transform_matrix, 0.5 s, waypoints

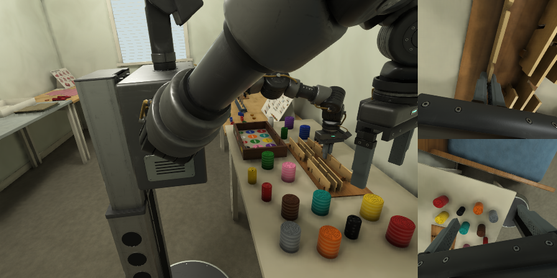R 419 -360 343, 0 0 -100, -90 -43 0, 110. L 694 207 36, 0 0 -100, -100 -1 0, 5. Base. Camera 110 -680 571, 6 91 -41, 99 -10 -7
right matrix: 0.431 -0.902 -0.002 0.419 -0.902 -0.431 -0.002 -0.360 0.001 0.003 -1.000 0.343; gripper: 0.110
left matrix: 0.008 -1.000 0.002 0.694 -1.000 -0.008 -0.003 0.207 0.003 -0.002 -1.000 0.036; gripper: 0.005
base: 0.000 0.000 0.000

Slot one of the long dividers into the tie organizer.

right matrix: 0.431 -0.902 -0.002 0.420 -0.902 -0.431 -0.002 -0.360 0.001 0.003 -1.000 0.342
left matrix: 0.008 -1.000 0.002 0.694 -1.000 -0.008 -0.003 0.208 0.003 -0.002 -1.000 0.058; gripper: 0.000
